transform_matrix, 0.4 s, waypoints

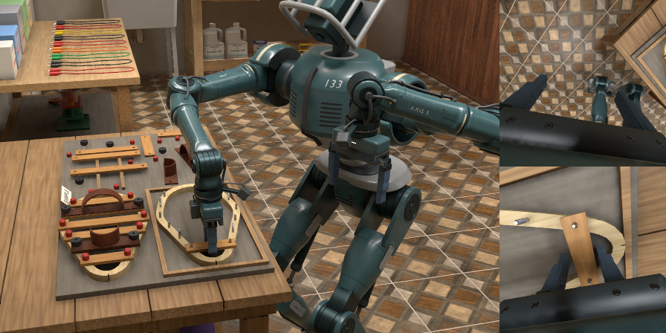R 496 9 46, -1 1 -100, 50 86 1, 45. L 380 342 274, 0 0 -100, 0 -100 0, 110. Base. Camera 1371 1055 855, -63 -66 -41, -72 69 0
right matrix: -0.863 0.504 -0.008 0.496 0.504 0.863 0.010 0.009 0.012 0.005 -1.000 0.046; gripper: 0.045
left matrix: 1.000 0.000 0.003 0.380 0.000 -1.000 -0.003 0.342 0.003 0.003 -1.000 0.274; gripper: 0.110
base: 0.000 0.000 0.000

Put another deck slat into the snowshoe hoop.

right matrix: -0.864 0.504 -0.003 0.486 0.504 0.864 0.015 -0.038 0.010 0.012 -1.000 0.086; gripper: 0.050
left matrix: 1.000 0.001 0.000 0.380 0.001 -1.000 0.000 0.342 0.000 0.000 -1.000 0.274
